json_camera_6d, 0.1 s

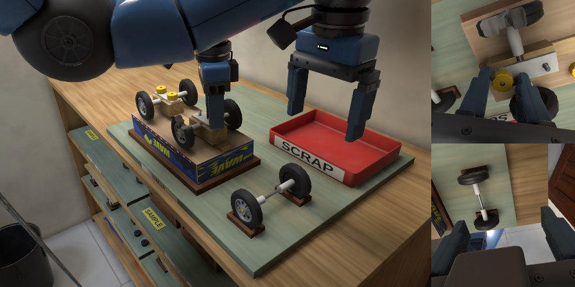R 158 -38 484, 3 85 52, 60 40 -69, 94. L -1 -53 673, 3 86 52, -14 -51 85, 34. Base. Camera 1248, -3 -86 -52
{"right": {"position": [0.158, -0.038, 0.484], "rotation": [0.798, -0.331, 0.503, 0.602, 0.401, -0.691], "gripper": 0.094}, "left": {"position": [-0.001, -0.053, 0.673], "rotation": [-0.989, 0.102, -0.108, -0.145, -0.506, 0.850], "gripper": 0.034}, "base": [0.000, 0.000, 0.000]}

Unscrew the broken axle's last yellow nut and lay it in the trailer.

{"right": {"position": [0.158, -0.038, 0.484], "rotation": [0.798, -0.331, 0.503, 0.602, 0.401, -0.691], "gripper": 0.094}, "left": {"position": [-0.001, -0.053, 0.673], "rotation": [-0.947, -0.142, 0.289, 0.320, -0.501, 0.804], "gripper": 0.034}, "base": [0.000, 0.000, 0.000]}
